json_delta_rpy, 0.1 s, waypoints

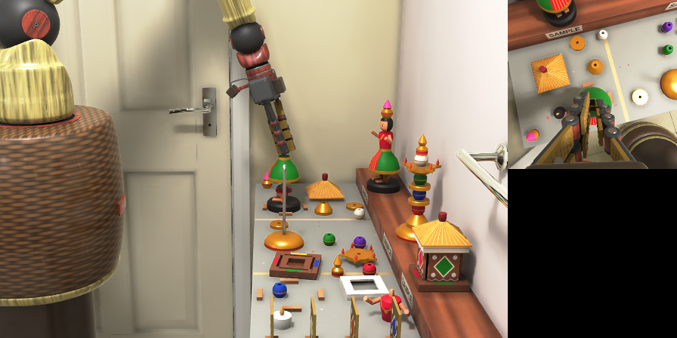R 543 297 163, 32 -6 -95, -19 -98 0, 7. Camera 517 -1379 591, -3 96 -28, 100 3 -1

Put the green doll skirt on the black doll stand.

{"arm": {"position": {"x": 0.0, "y": 4.0, "z": -10.9}, "rotation": {"roll": -0.4, "pitch": 0.2, "yaw": 0.0}, "grip": 0.04}}
